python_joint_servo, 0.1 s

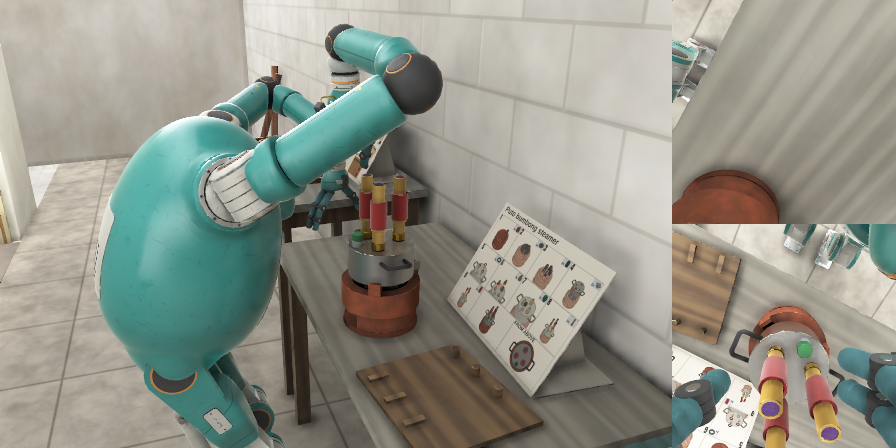R joints 134 57 -67 120 127 -94 -23, 300 -54 446, 3 2 -100, -49 87 0, 69, tips 0 -44 146, 12 42 146, -12 43 146. L joints 97 84 -85 133 -91 75 101, 363 245 191, 0 2 -100, 87 50 1, 126, tips 0 95 132, 12 -93 134, -12 -93 134. Torso joints 444. Base. Camera -85 -1190 769, 28 89 -37, 95 -30 -2
right.servo_j([2.338, 0.996, -1.178, 2.091, 2.213, -1.638, -0.394])
right.gripper.move(0.069)
right.move_thumb(0.000, -0.044, 0.146)
right.move_index(0.012, 0.042, 0.146)
right.move_middle(-0.012, 0.043, 0.146)
left.servo_j([1.688, 1.458, -1.475, 2.319, -1.582, 1.318, 1.762])
left.gripper.move(0.126)
left.move_thumb(0.000, 0.095, 0.132)
left.move_index(0.012, -0.093, 0.134)
left.move_middle(-0.012, -0.093, 0.134)
torso.move(0.444)
base.move(0.000, 0.000, 0.000)

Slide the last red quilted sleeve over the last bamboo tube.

right.servo_j([2.336, 0.991, -1.176, 2.103, 2.240, -1.645, -0.379])
right.move_index(0.012, 0.043, 0.146)
left.move_thumb(0.000, 0.095, 0.131)
left.move_index(0.012, -0.094, 0.134)
left.move_middle(-0.012, -0.094, 0.134)
